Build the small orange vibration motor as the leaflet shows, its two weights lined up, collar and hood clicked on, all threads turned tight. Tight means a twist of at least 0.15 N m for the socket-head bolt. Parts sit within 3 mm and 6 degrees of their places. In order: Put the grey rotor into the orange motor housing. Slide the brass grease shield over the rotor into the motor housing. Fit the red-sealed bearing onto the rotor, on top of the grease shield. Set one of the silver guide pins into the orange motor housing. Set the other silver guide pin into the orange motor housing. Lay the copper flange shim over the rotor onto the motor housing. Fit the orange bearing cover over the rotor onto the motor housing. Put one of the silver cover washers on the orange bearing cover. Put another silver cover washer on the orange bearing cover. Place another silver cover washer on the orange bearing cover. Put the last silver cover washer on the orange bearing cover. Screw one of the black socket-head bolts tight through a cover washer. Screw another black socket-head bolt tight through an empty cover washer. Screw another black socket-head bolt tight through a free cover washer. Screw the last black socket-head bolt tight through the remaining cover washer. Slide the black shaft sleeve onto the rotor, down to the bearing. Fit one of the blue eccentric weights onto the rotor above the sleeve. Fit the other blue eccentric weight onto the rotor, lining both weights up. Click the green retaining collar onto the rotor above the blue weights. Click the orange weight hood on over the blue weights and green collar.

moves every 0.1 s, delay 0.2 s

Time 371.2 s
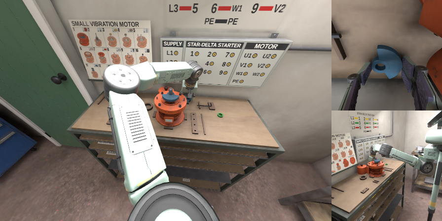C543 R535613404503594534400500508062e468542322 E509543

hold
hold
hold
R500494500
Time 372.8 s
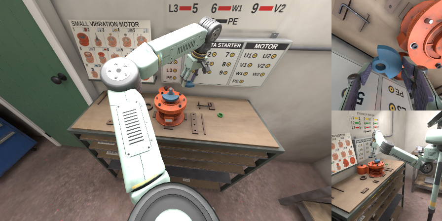C543 R527570388483596523421500439062e470535319 E509543

R466476465500475502500
R466483463501475503500
R469491461502476503500e477492478
R476502468502482503500
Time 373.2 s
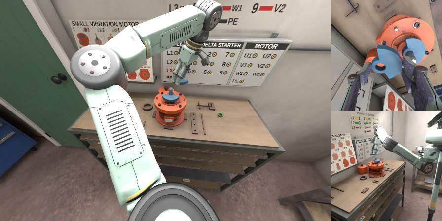C543 R514561373473595516447499415062e463526308 E509543

R484509479501488502500
R492507489500494501500
hold
R500500499
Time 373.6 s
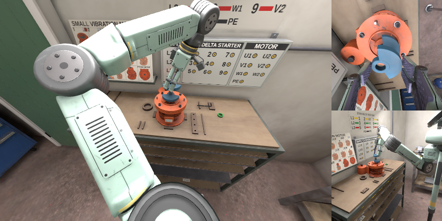C543 R507563363468594513465501406062e456526302 E509543

R500500500
hold
hold
R500503500500499500500
R500507500
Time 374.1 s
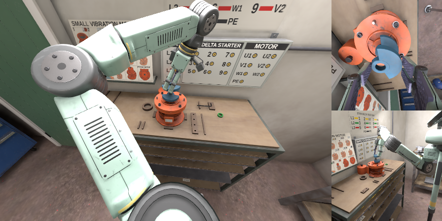C543 R506563363468594512465500406062e456526302 E509543

R500509500
R500509499
R500513499
R501516500
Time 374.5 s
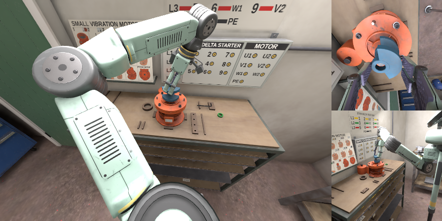C543 R506566363468594512466500406062e455527303 E509543

R501513500
R500508500
R500503499
hold
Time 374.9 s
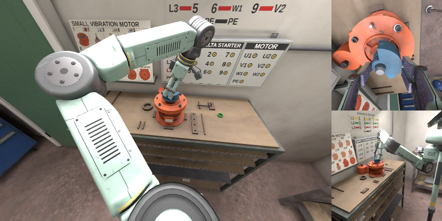C543 R506572363468594512466500406062e454529304 E509543

R501499500
hold
R500500500500500500510
R500500500500500500509
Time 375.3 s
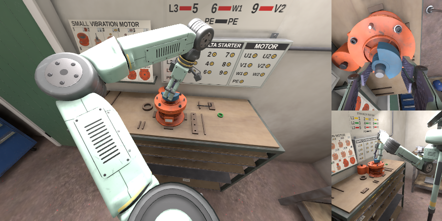C543 R506573363468594512466500406062e453530304 E509543

hold
hold
hold
hold
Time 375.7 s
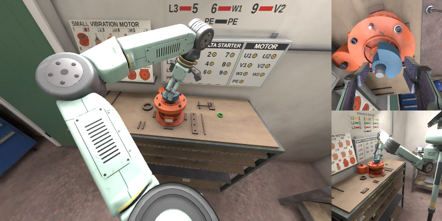C543 R506573363468594512466500406071e453530304 E509543

R502487500
R506477500499500499479
R525482501498501497500
R543495502498502495500
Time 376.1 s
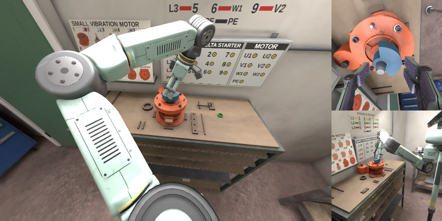C543 R508568363469594512466500406071e455528304 E509543

R553502503498502495500
R555505503498501495500
R552510503498501494500
R551517503497502494500
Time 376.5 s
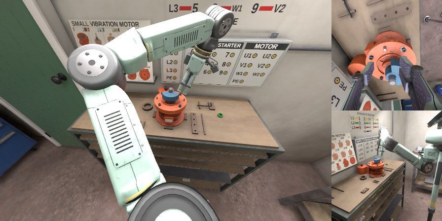C543 R528567364476597509464499407050e468528313 E509543

R547525503497502494500
R545529503498502494500
R542532502498502494500
R541534502498501493500
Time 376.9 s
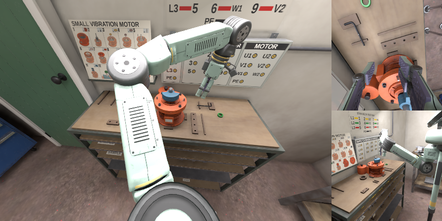C543 R550577366484599505461499408050e481534322 E509543

R541534503498501493500
R541534503498502494500
R542534502498502494500
R540534502499502494500
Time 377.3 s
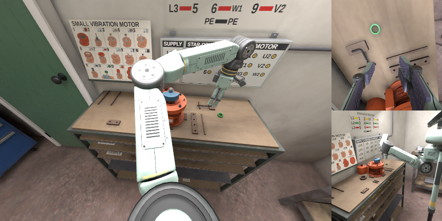C543 R568591367493600502459499409050e491543329 E509543

R531531502499501495500
R520526502
R509515501500500498500
R502505500
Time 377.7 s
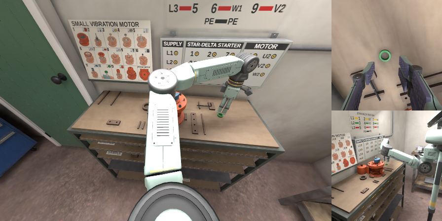C543 R581605368499600500458499409050e499551333 E509543

R499500500
hold
R500501500500500500492
R499509500
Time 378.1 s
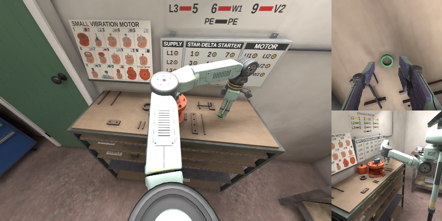C543 R582606368500600500458500409050e499552334 E509543

R499517500
R499518500
R500514500
R500507500
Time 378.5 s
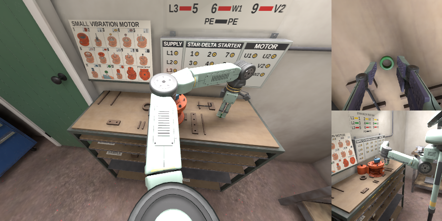C543 R582612368500600500458500409042e498554334 E509543

hold
hold
R500500500500500500470
hold
hold
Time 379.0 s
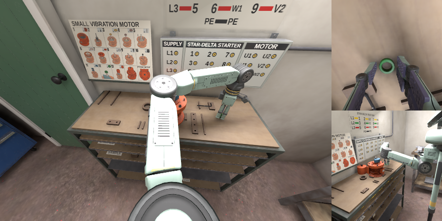C543 R582614368500600500458500409042e498555335 E509543

hold
hold
hold
hold
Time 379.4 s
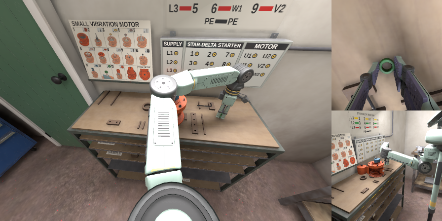C543 R582614368500600500458500409030e498555334 E509543

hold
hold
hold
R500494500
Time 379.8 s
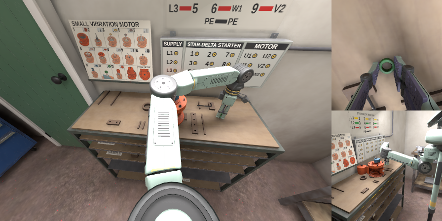C543 R582614368500600500458500409030e498555335 E509543

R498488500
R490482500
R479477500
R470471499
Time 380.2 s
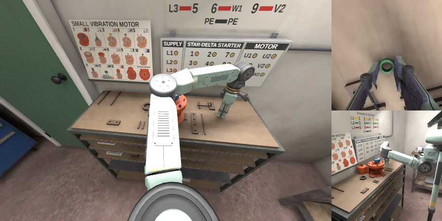C543 R580609368500600500458500409031e497553334 E509543

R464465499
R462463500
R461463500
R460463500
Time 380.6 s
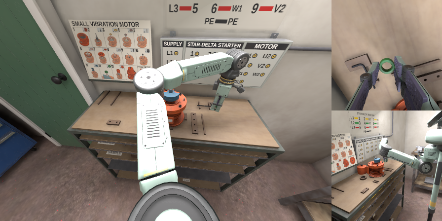C543 R565595368500600500458500409031e485546329 E509543

R461463499
R461464500
R460463500
R461464500
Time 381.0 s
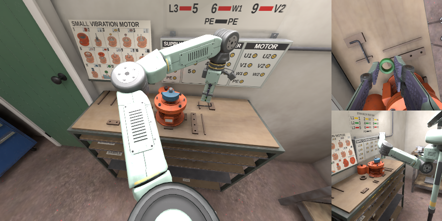C543 R548579367500600500458500409030e473539322 E509543

R460465500
R457472500
R453479500
R450488500
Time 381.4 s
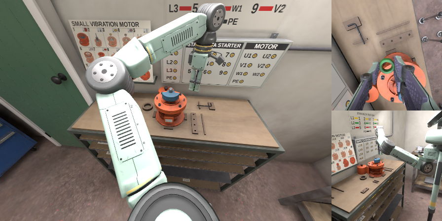C543 R530564367500600500458500409030e463535315 E509543

R450496500
R459505500
R472510500
R487508500
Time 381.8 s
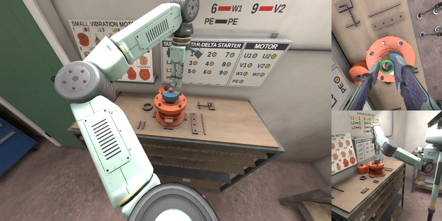C543 R510562366500600500458500409030e452536307 E509543

R496503500
hold
hold
R500505500
R500509501
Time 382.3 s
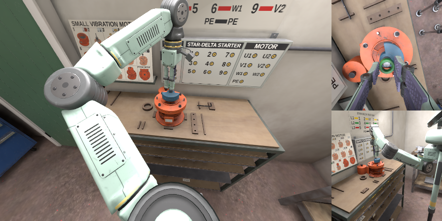C543 R506564366500600500458500409030e449538306 E509543

R500511501
R500510500
R500509500
R500509500
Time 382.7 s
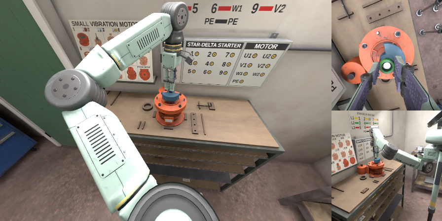C543 R506567366500600500458500409030e448540306 E509543

R500509500
R501509500
R501512500
R500515500
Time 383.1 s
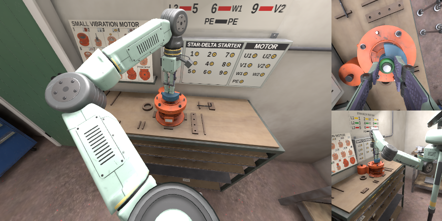C543 R506570367500600500458500409030e447541306 E509543

R500515500
hold
hold
R501511500
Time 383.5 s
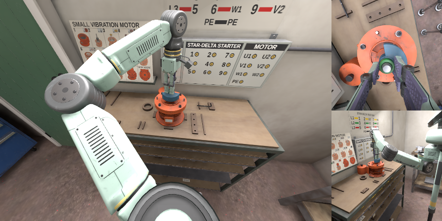C543 R506570367500600501458501409030e447541307 E509543

R501507500e500499499
R501503500
R501499500
hold
hold
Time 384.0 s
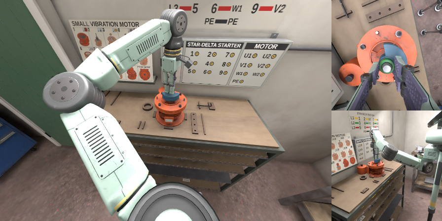C543 R506570366500600501458501409030e447540306 E509543

R500499500499500500510
hold
hold
hold
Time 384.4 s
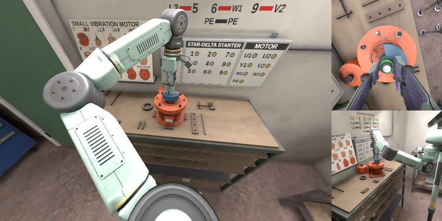C543 R506570366500600500458500409032e447540306 E509543

R500500500
hold
hold
R500492500
R500484500501501500504
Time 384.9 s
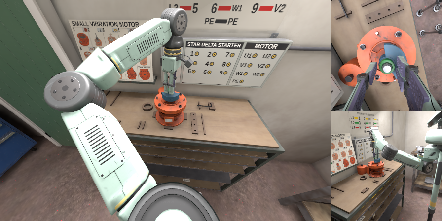C543 R506570366500600499458500409040e448540306 E509543

R500478502503508500500
R499477506505517501500
R496484522507524501500
R494495537508529502500
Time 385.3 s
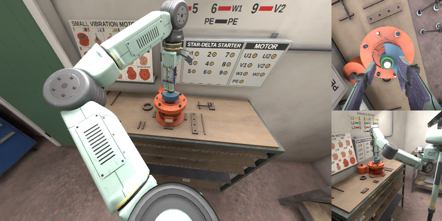C543 R506562367500600502450502413044e449537306 E509543

R493509544509532503500
R494520542510531504500
R494528538510530505500
R495534535510530506500
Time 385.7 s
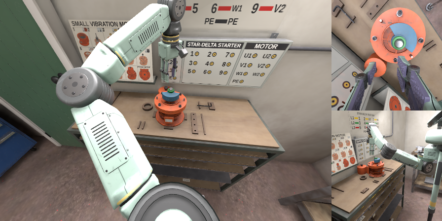C543 R503562382500599514418508443044e452542311 E509543

R495535533510529507500
R495534532509527508500
R497530525507520506500
R499525517504512504500
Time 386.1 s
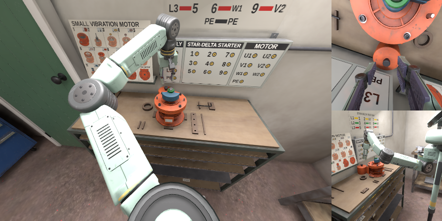C543 R501576397500596528401505484044e450552314 E509543

R499514508502505501500
hold
R500500499501500500500
hold
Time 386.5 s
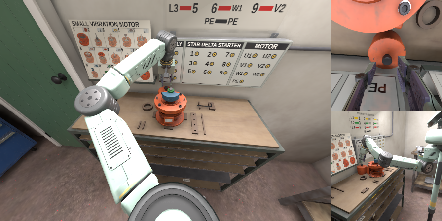C543 R500584404500595532400500500044e449555315 E509543

hold
R500508503500500500494
R500515506
R500518507
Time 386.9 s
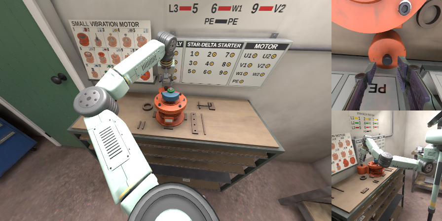C543 R500584403500594533400500500044e449556315 E509543

R500516506
R500513504
R500510503
R500505502
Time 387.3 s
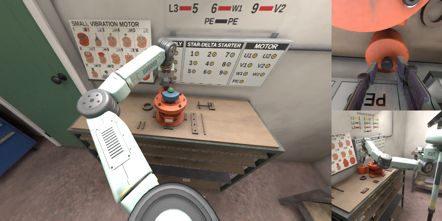C543 R500592406500594533400500500038e449559316 E509543

R500502501
hold
R500500500500500500470
hold
hold
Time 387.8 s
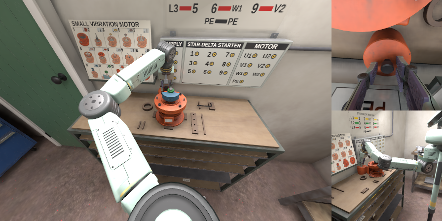C543 R500594407500594533400500500038e449560316 E509543

hold
hold
hold
hold
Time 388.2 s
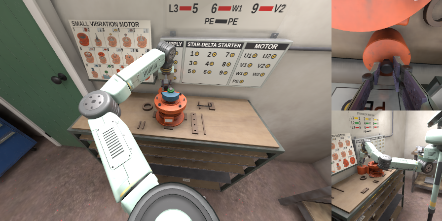C543 R500594407500594533400500500025e449560316 E509543

hold
hold
hold
R500495499
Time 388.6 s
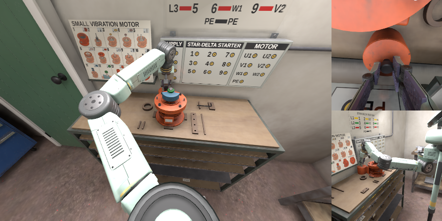C543 R500594407500594533400500500025e449560316 E509543

R500491498
R499488497
R499489497
R500492498
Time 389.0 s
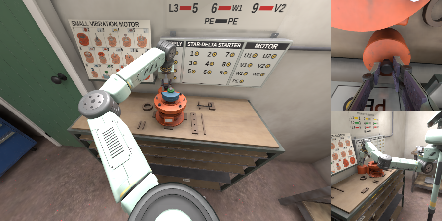C543 R500591406500594533400500500025e449559316 E509543

hold
hold
hold
R509497497
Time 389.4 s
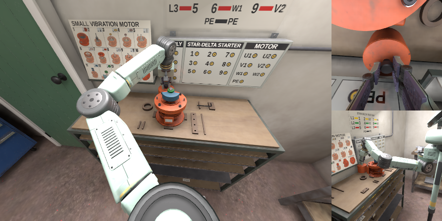C543 R500589406500594533400500500025e449558315 E509543

R519495494
R528495493
R530496494
R532497495
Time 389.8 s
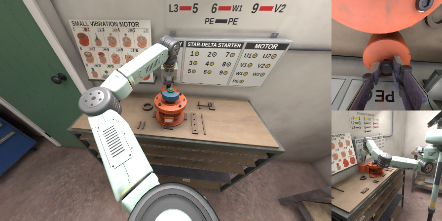C543 R507588404500594533400500500025e452556317 E509543

R534497495
R535497495
R535497495
R532497492
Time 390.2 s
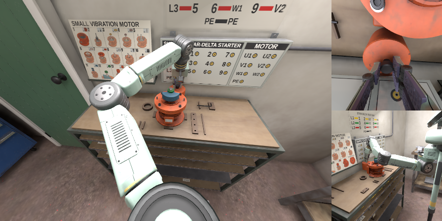C543 R522587402500594533400500500025e459554322 E509543

R532496487
R529495482
R525491479
R518477483e509491501
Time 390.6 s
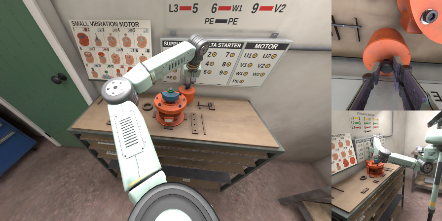C543 R535586397500594533400500500025e466552324 E509543

R510462489
R503453494
R500447496
R498445497
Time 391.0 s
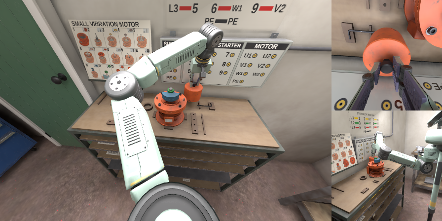C543 R541572392500595533400500500025e470545324 E509543

R496447495
R488451490
R479456484
R469471478
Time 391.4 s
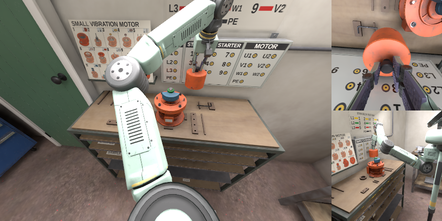C543 R538549389500595532400500501025e475534320 E509543

R461484473
R456493471
R456498470
R462502474
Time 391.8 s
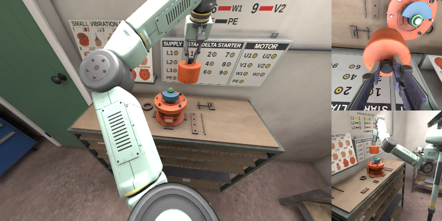C543 R523540378500594533400500501025e462531312 E509543

R470504478
R476506482
R481506486
R489504492
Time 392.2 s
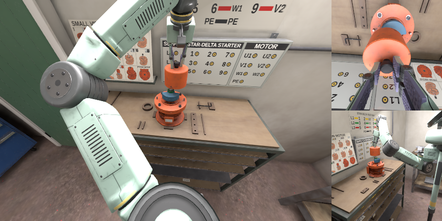C543 R509542368500594533400500501025e449535303 E509543

hold
hold
hold
R500504499
